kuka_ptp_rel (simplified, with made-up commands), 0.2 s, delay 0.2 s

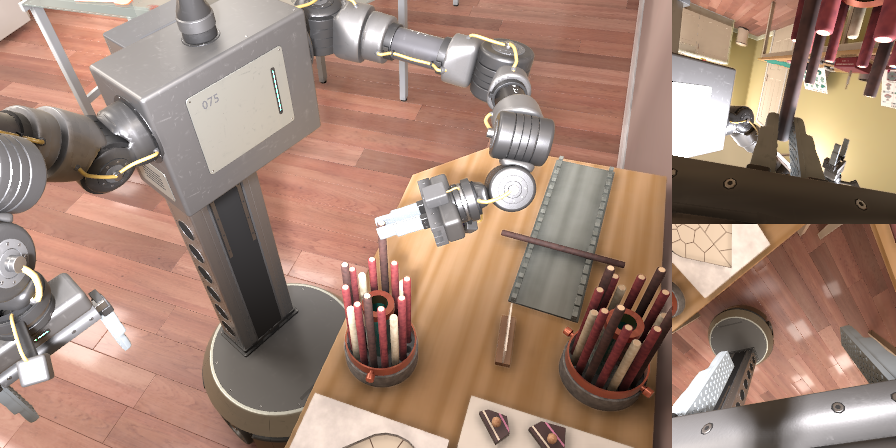R joints -13 140 18 102 -75 46 122, 420 -480 1248, 0 0 -100, 0 -100 0, 110. L joints 82 23 -78 82 -59 60 40, 464 3 1121, -62 -74 -25, 76 -64 0, 13. Torso joints 763. Base. Camera 901 -459 1813, -53 44 -73, 71 70 -10

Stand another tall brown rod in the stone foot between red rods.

R: PTP_REL {A1 0.01, A2 0.05, A3 0.07, A4 0.06, A5 0.00, A6 0.02, A7 0.10}
L: PTP_REL {A1 -0.67, A2 -0.08, A3 -1.14, A4 -0.52, A5 0.28, A6 -0.05, A7 -1.41}
L: GRIP(0.0)
